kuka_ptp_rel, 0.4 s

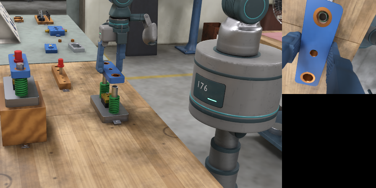R joints 19 30 120 0 30 -92, 463 -151 147, -1 0 -100, -95 30 1, 49. Torso joints 296. Base. Camera 1160 839 561, -59 -72 -38, -79 61 7

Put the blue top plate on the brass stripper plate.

PTP_REL {A1 -0.19, A2 1.20, A3 -0.24, A4 0.01, A5 -0.97, A6 0.17}
GRIP(36.6)
